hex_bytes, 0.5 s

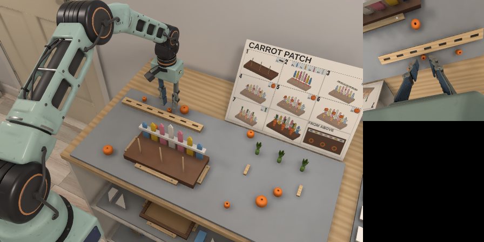R -69 845 880, -1 100 -1, -88 0 47, 34. Base. Camera 912, -2 73 68, 100 3 0

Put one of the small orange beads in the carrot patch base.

7F880686E800800800C17800800800
